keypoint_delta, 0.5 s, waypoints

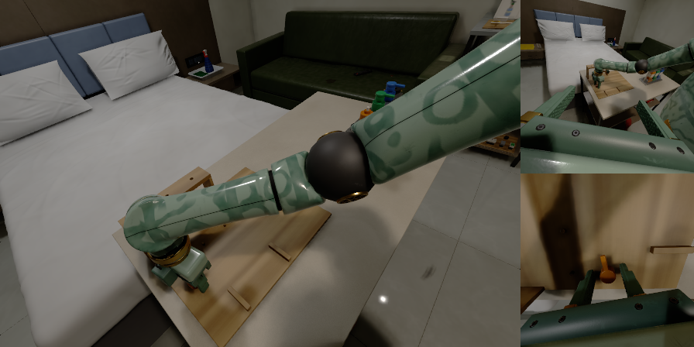R -201 487 219, 0 100 0, 86 0 -50, 44. L -18 84 -228, -25 35 90, 97 6 25, 110. Base. Camera 509, -8 67 74, 99 12 0

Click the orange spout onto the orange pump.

R500495500538499478461499523 L500500500 B500500500
